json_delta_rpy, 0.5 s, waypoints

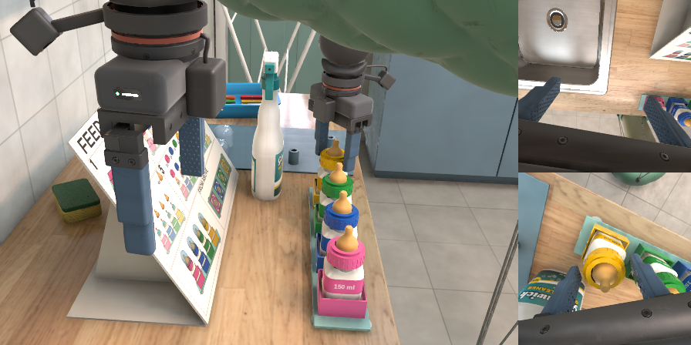R 520 27 1014, 0 0 -100, -71 71 0, 64. L 633 526 1208, 0 0 -100, 0 -100 0, 110. Base. Camera 492 874 1430, 17 -86 -48, -98 -20 2

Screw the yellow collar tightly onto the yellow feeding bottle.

{"right": {"position": {"x": 0.2, "y": -0.5, "z": 0.1}, "rotation": {"roll": -0.1, "pitch": 0.1, "yaw": 22.2}}, "left": {"position": {"x": 0.4, "y": 0.2, "z": -0.3}}}
